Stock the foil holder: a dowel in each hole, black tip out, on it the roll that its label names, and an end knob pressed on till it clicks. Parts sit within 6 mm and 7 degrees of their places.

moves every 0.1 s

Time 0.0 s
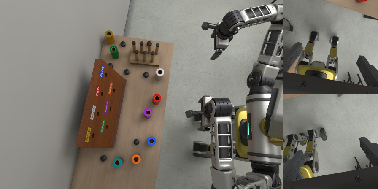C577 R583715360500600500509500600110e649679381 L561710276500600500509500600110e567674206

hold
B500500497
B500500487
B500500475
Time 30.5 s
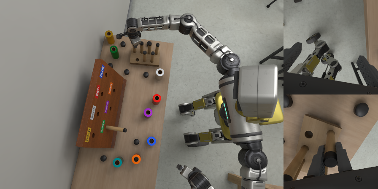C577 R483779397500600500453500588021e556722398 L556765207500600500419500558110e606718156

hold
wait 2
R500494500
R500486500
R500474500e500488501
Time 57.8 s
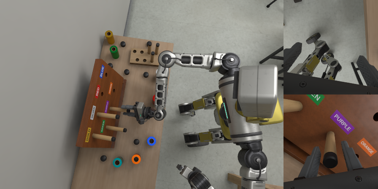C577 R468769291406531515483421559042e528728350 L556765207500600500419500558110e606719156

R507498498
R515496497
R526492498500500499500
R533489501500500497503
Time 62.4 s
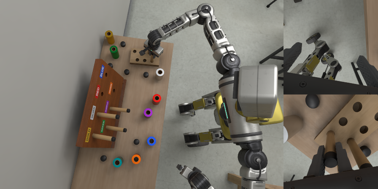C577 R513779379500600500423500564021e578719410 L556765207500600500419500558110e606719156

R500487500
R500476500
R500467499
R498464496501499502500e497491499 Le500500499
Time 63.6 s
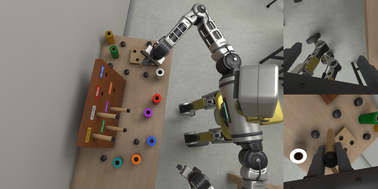C577 R501753356463592511424463554021e566713405 L556765207500600500419500558110e606719156

R482488463505495517500
R482489463505496517500
R482489463506496517500
R482488463506496517500
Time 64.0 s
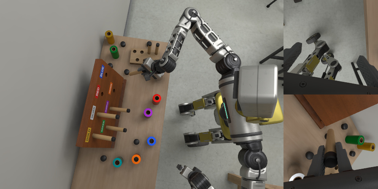C577 R493748339440578515434440545021e555711397 L556765207500600500419500558110e606719156

R483488463505496517500
R483488463505495517500
R483487462506495517500e475494471
R483487462506496517500
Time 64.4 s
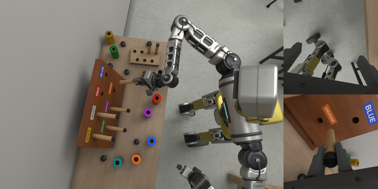C577 R486742323421559516449422535021e543709385 L556765207500600500419500558110e606719156

R484487463506496517500
R485488465505496516500
R486489468504496515500
R490492476503497511500
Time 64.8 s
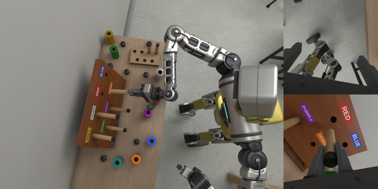C577 R479737307408537515468409526021e534709371 L556765207500600500419500558110e606719156

R494494485503498507500
R498497493
hold
hold
hold
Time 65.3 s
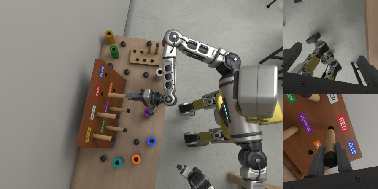C577 R478736303406531514473407524021e533709367 L556765207500600500419500558110e606719156

R490503502
R480507504e501500503
R477508505 Le499496499
R479507504
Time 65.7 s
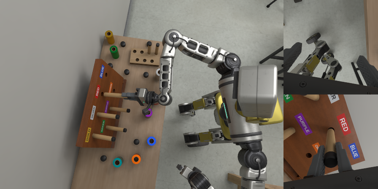C577 R471738304406531514473407524021e533709367 L556766207500600500419500558110e606719156

R484506503
R489504502
R493503502
hold
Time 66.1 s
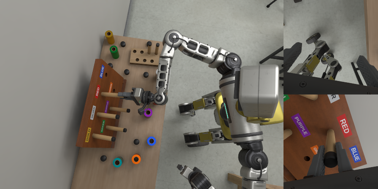C577 R467739305406531514473407523021e533710367 L557765207500600500419500558110e606718156

hold
R495502501
R494503501
R488504502
R482507503
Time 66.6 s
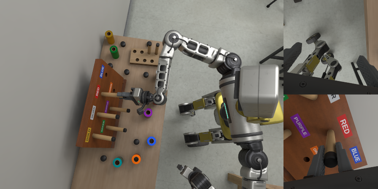C577 R465740305406531514473407524021e533711367 L557765207500600500419500558110e606718156

R479508504
R479508504
R485506503
R490504503
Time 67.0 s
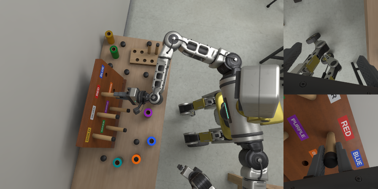C577 R461741306406530514473407523021e532712366 L557765207500600500419500558110e606718156

R495503502
R499501501
R500501501
R500501501500500500521
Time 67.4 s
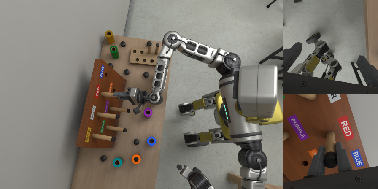C577 R461741306406530514473407523021e532712367 L556765207500600500419500558110e606718156

hold
hold
hold
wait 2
R507497499
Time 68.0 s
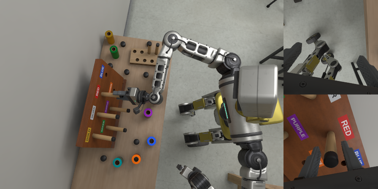C577 R461741306406530514473407523042e532712367 L556765207500600500419500558110e606718156

R516495498
R527492498499501499500
R534491501498502498503e503491505
R532495511497503495500
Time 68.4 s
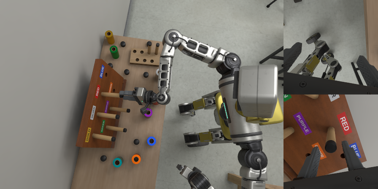C577 R472738306406532514472407525045e533710368 L556765207500600500419500558110e606718156

R527501523496505491500
R520507534493507488500
R515512540492508486500
R514514543492508485500
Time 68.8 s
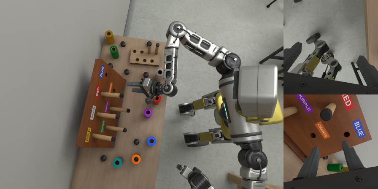C577 R482741319415549519460416536045e539710380 L556765207500600500419500558110e606718156

R514513543492509485500
R514513542492509485500e526499531
R513513542491509485500
R514512542491509486500
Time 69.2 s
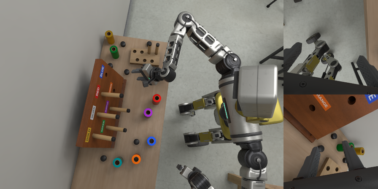C577 R488746338431569522449432552045e551711394 L556765207500600500419500558110e606718156

R514512542492508486500
R514512542492508485500
R515512541492508485500
R515511541492508485500
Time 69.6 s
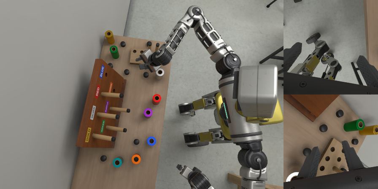C577 R494752356450585519443452566045e563713404 L556765207500600500419500558110e606718156

R515511541492509485500
R515511541492509485500
R515511541492508485500
R515511541492508486500
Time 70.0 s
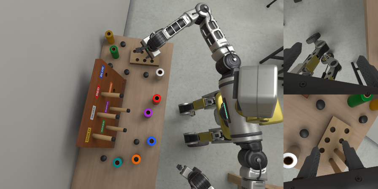C577 R500756374473596512443474578045e573715409 L556765207500600500419500558110e606718156

R515510540492509486500
R514509537492508486500
R513508534493507487500
R510506525495505491500
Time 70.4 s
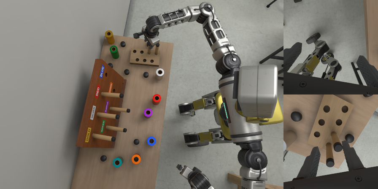C577 R507760391495600502450495587045e578716410 L556765207500600500419500558110e606718156

R506504516497503494500
hold
R500500502
R500500500
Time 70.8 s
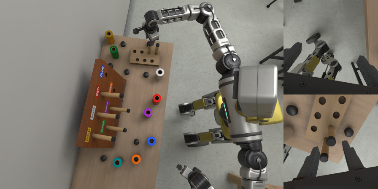C577 R508761395500600500452500588045e578716410 L556765207500600500419500558110e606718156

hold
R500501500
R500506500
R500513500
R500523500
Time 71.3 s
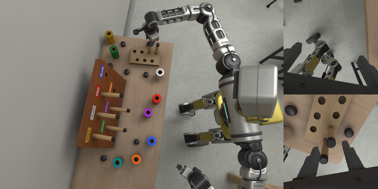C577 R508764395500600500452500588045e578717411 L556765207500600500419500558110e606718156

R500531501
R500531501
R500525500
R500516499
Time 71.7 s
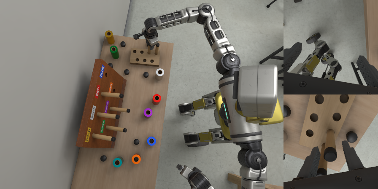C577 R508775395500600500452500588045e579719411 L556765207500600500419500558110e606718156

R500509500
hold
hold
R500499500500501500465
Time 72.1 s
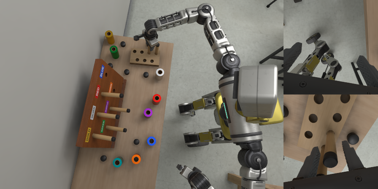C577 R508779395500600500452500588045e579719411 L556765207500600500419500558110e606718156

hold
R500500500500500500500
hold
hold
hold
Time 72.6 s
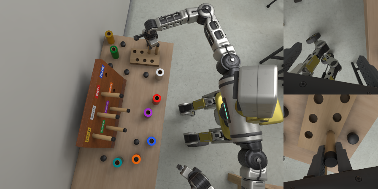C577 R508779395500600500453500588021e579719411 L556765207500600500419500558110e606718156

R500494500
R500487500
R500476499
R500468499
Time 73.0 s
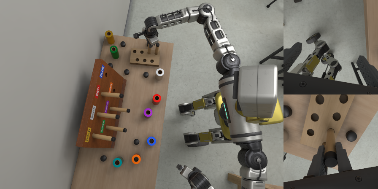C577 R508771395500600500453500588021e579718411 L556765207500600500419500558110e606718156

R499465496501500502500
R497469490502499504500e500494499
R495480481503498508500e502495499
R492492473504497512500e503498500
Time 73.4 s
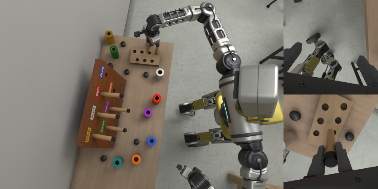C577 R507760389490599504451492587021e579716411 L556765207500600500419500558110e606718156

R490500467505496515500e502501501
R489502463505496516500
R490504461505496517500
R489504461506496517500
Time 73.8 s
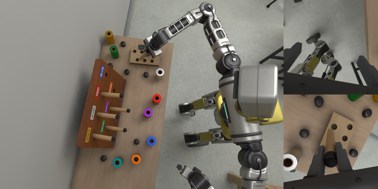C577 R503761375469595510451475583021e579717411 L556765207500600500419500558110e606718156

R490504461506495517500
R490503461505495517500
R490503462505496517500e479499492 Le500500499
R490502461506496517500
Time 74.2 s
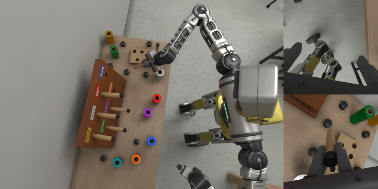C577 R498763358445582515454456577021e571717408 L556765207500600500419500558110e606718156

R490502461506495517500
R490502461505496517500
R490502461505496517500
R490501461506496517500e464508473
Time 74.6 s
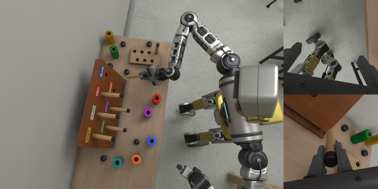C577 R494764338423562517464437569021e557720400 L556765207500600500419500558110e606718156

R491501461506496517500
R491500461506496517500
R492501463505496516500
R493500466505496515500
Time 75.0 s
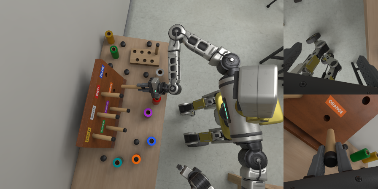C577 R490764322409539516478424562021e543726385 L556765207500600500419500558110e606718156

R495500475504497511500
R497500484502498507500
R499500493501499503500
hold
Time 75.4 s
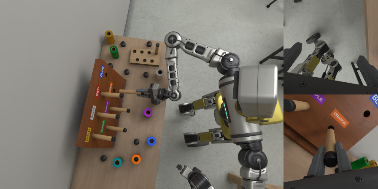C577 R489764316406531515484421559021e538729377 L556765207500600500419500558110e606718156

hold
R490503502e500497501
R480506503e500497501
R477507504e500499500
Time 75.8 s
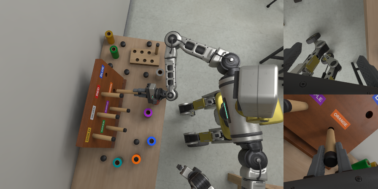C577 R483766316406531515483421559021e538729377 L556765207500600500419500558110e606718156

R479507504
R484505503
R489503502
R492503501
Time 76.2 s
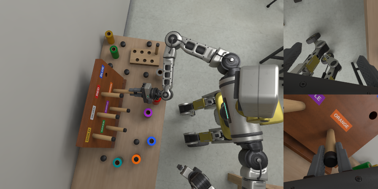C577 R478768317406531515483421559021e538729377 L557765207500600500419500558110e606718156

hold
R495502501
hold
R494502501
R489504502
R483506503
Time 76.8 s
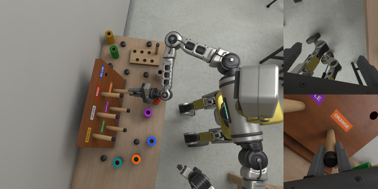C577 R477768317406531515484421559021e538729377 L556765207500600500419500558110e606718156

R480506503
R481506503
R486505502
R491503502
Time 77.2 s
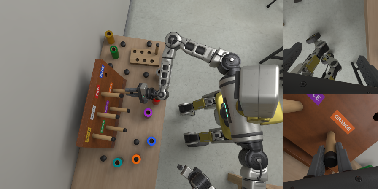C577 R473769318406531515483421559021e538730377 L557765207500600500419500558110e606718156

R495502502
R499501501e500497501
hold
R499501500500500500521
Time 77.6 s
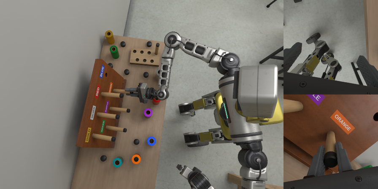C577 R473769318406531515483421559021e538729377 L556765207500600500419500558110e606718156

hold
R500500500
hold
hold
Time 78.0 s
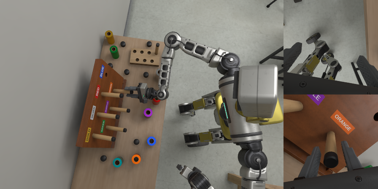C577 R473769318406531515483421559042e538729377 L556765207500600500419500558110e606718156

hold
R507498499
R515495498
R525492498500500499500
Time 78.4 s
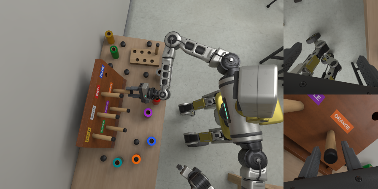C577 R476768318406531515483421559042e538729377 L556765207500600500419500558110e606718156

R533490500500500498503
R534491509499500494500e508491515
R529494520499500489500
R521497531498500485500
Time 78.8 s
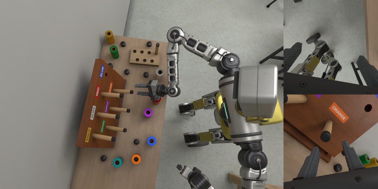C577 R490765322409539514476423559045e542726384 L556765207500600500419500558110e606719156

R516499538498499483500
R516500540498499482500
R516500540498500481500
R516500540497500481500
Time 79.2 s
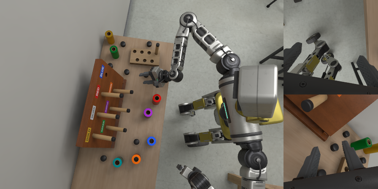C577 R497764339423563512456434561045e559720401 L556765207500600500419500558110e606719156

R516500540497499482500
R517499540498499482500
R517499539498500481500
R517499539497500481500
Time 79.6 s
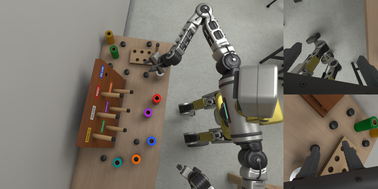C577 R503764354440579509441449563045e577717410 L556765207500600500419500558110e606719156

R517499539497499481500
R517499539498499482500
R517498539498499482500
R518498539498500481500
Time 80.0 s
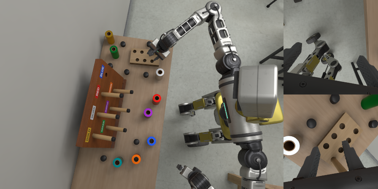C577 R511763373467594504428472564045e588717413 L556765207500600500419500558110e606719156

R518497539498500481500
R517497537498499482500
R515497533498499484500
R511498524499499489500
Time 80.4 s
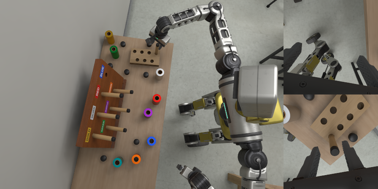C577 R519762389493600500423495564045e590717413 L556765207500600500419500558110e606719156

R507499515500500493500
R504500507500500496500
R501500502
hold
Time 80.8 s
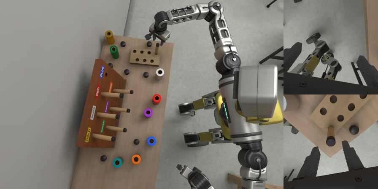C577 R521761394500600499422501563045e589717413 L556765207500600500419500558110e606719156

hold
R500506500
R500514500
R500524500
